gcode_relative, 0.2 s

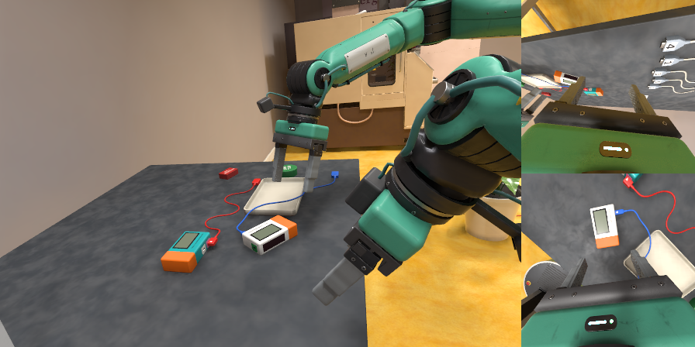R 709 -245 108, 23 25 -94, 73 -68 0, 84. L 629 66 131, 51 -27 -82, 46 89 0, 84. Camera 649 375 367, 18 -92 -35, -98 -15 -12

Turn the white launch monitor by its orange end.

T1 G91 G1 X-0.9 Y-0.9 Z2.3
T2 G91 G1 X0.0 Y-0.1 Z0.0
